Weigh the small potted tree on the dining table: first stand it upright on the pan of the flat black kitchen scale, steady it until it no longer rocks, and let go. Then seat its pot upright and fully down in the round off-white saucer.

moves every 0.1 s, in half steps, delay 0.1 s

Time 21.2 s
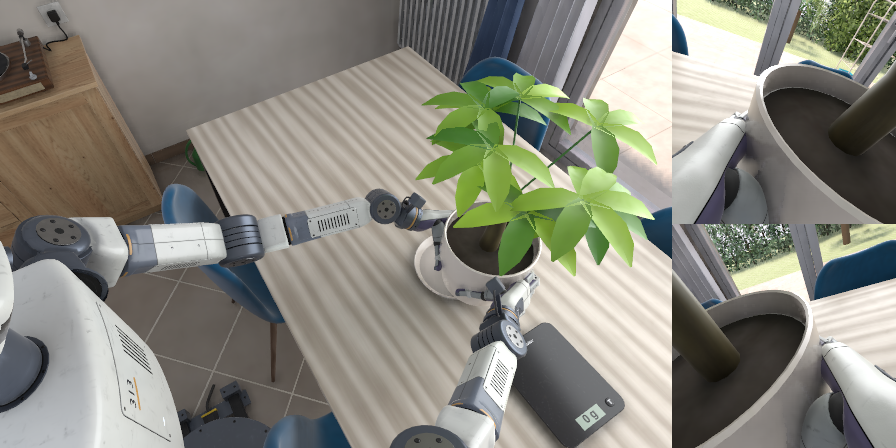C553 R572712373475556579595501530096t507466607i516630607m502625613r487620613l472616593e519648265 L561713391554555436425498434096t509533609i516368605m501373612r487379613l472382591e438684379

B500527500
B500513500
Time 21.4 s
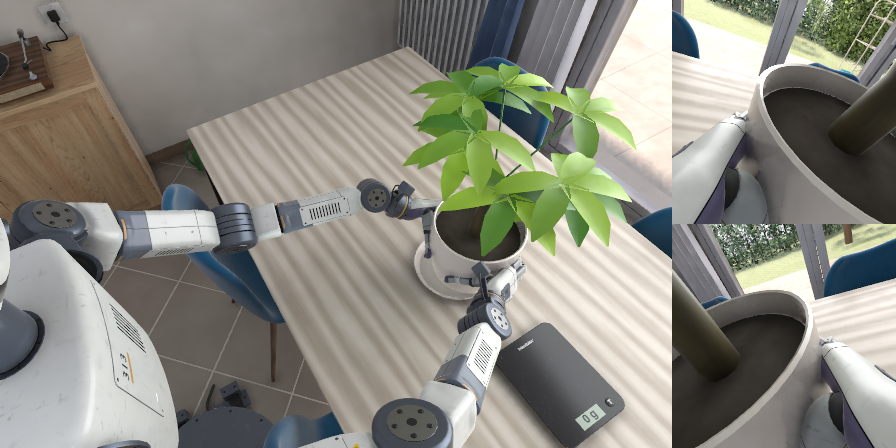C553 R568712380475556579595501530096t507465607i516630607m502625613r487620613l472616593e515648273 L557713398555555436425498434096t509533609i516368605m501373612r487379613l472382591e434684387

hold
hold
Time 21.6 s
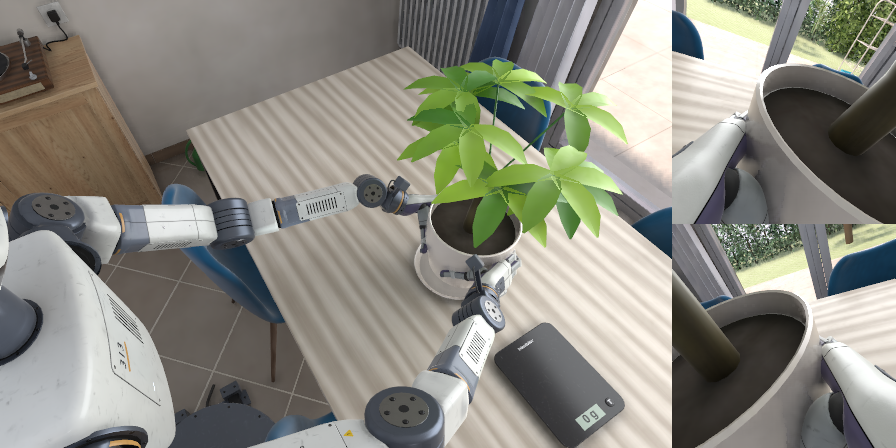C553 R566712382475556579595501530096t507466607i516630607m502625613r487620613l472616593e513648277 L556713400555555436425498434096t509533609i516368605m501373612r487379613l472382591e432684390

hold
hold
